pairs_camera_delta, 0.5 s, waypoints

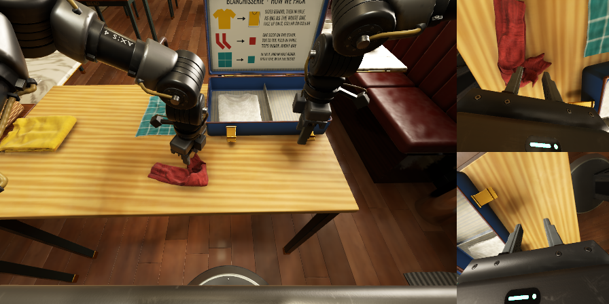R 199 -51 530, -1 62 79, -16 78 -61, 43. L -118 9 611, -11 53 84, 42 -74 52, 40. Base. Head 0 52. Camera 559, 0 -61 -79

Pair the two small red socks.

R: position x=+0 y=+0 z=+0 | L: position x=-49 y=-15 z=-8 rotation rx=-7.3 ry=+4.8 rz=-14.7 grip=-10 | base forward=+0 left=+0 turn_left=+0.0
